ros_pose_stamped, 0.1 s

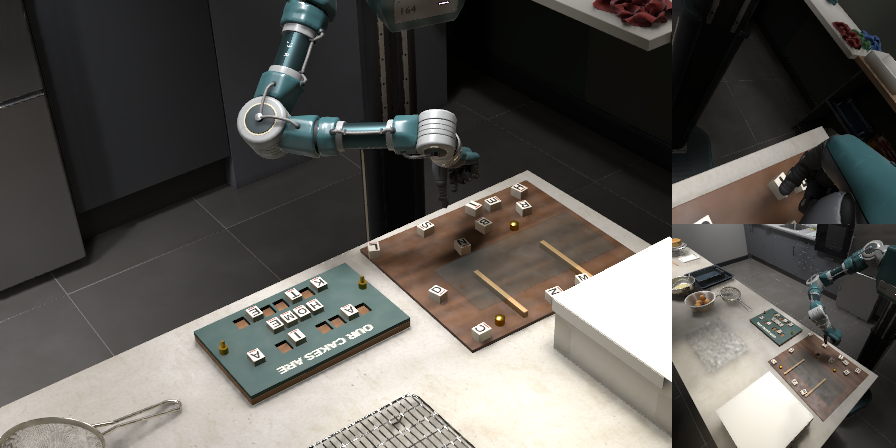R 335 -30 95, 1 1 -100, -75 66 0, 25, tips 15 19 125, 15 74 126, 7 44 74, -10 40 66, -21 39 59. Base. Camera 1990 -693 1268, -80 21 -57, 30 95 -7
pose: {position: {x: 0.3346, y: -0.0296, z: 0.0952}, orientation: {x: -0.414, y: 0.910, z: 0.001, w: 0.005}}
gripper: {position: 0.0252}
thumb: {thumb_x: 0.0150, thumb_y: 0.0189, thumb_z: 0.1245}
index: {index_x: 0.0151, index_y: 0.0745, index_z: 0.1255}
middle: {middle_x: 0.0067, middle_y: 0.0437, middle_z: 0.0743}
ring: {ring_x: -0.0099, ring_y: 0.0405, ring_z: 0.0660}
little: {little_x: -0.0214, little_y: 0.0391, little_z: 0.0593}
base: {forward: 0.0000, left: 0.0000, turn_left: 0.000}

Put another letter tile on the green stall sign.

pose: {position: {x: 0.3216, y: 0.0133, z: 0.0949}, orientation: {x: -0.526, y: 0.851, z: -0.001, w: 0.002}}
thumb: {thumb_x: 0.0152, thumb_y: 0.0190, thumb_z: 0.1246}
middle: {middle_x: 0.0066, middle_y: 0.0438, middle_z: 0.0745}
little: {little_x: -0.0207, little_y: 0.0392, little_z: 0.0589}
base: {forward: -0.0002, left: -0.0001, turn_left: 0.000}
